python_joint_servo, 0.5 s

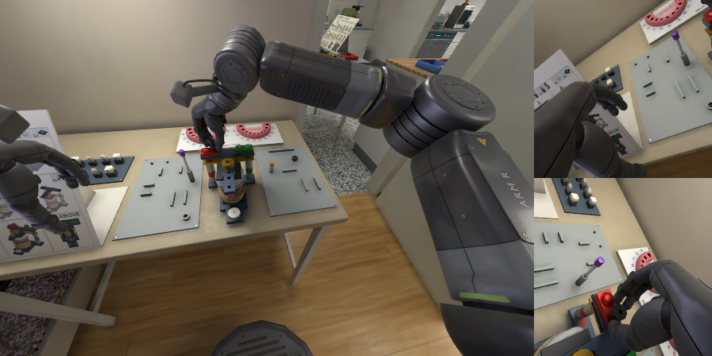R joints 116 20 -87 87 86 -67 32, 563 32 980, 0 -1 -100, 77 64 -1, 21, tips 15 29 124, 24 64 125, 6 65 125, -10 41 59, -22 40 53. L joints 146 67 -100 135 89 -92 76, 393 248 1013, 1 0 -100, -99 -17 -1, 74, tips 15 -2 124, 24 -91 126, 7 -92 125, -10 -40 66, -21 -39 59. Torso joints 170. Base. Camera 170 -16 1250, 67 -16 -72, -20 -98 4
right.servo_j([2.030, 0.351, -1.523, 1.526, 1.496, -1.167, 0.551])
right.gripper.move(0.021)
right.move_thumb(0.015, 0.029, 0.124)
right.move_index(0.024, 0.064, 0.125)
right.move_middle(0.006, 0.065, 0.125)
right.move_ring(-0.010, 0.041, 0.059)
right.move_little(-0.022, 0.040, 0.053)
left.servo_j([2.554, 1.162, -1.741, 2.352, 1.554, -1.603, 1.321])
left.gripper.move(0.074)
left.move_thumb(0.015, -0.002, 0.124)
left.move_index(0.024, -0.091, 0.126)
left.move_middle(0.007, -0.092, 0.125)
left.move_ring(-0.010, -0.040, 0.066)
left.move_little(-0.021, -0.039, 0.059)
torso.move(0.170)
base.move(0.000, 0.000, 0.000)

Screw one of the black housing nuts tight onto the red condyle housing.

right.servo_j([1.873, 0.189, -1.285, 1.007, 1.992, -1.474, -0.846])
right.gripper.move(0.015)
right.move_thumb(0.015, 0.032, 0.124)
right.move_index(0.024, 0.061, 0.125)
right.move_middle(0.006, 0.061, 0.125)
right.move_ring(-0.010, 0.040, 0.066)
right.move_little(-0.021, 0.039, 0.060)
left.servo_j([2.557, 1.163, -1.739, 2.351, 1.557, -1.605, 1.319])
left.gripper.move(0.075)
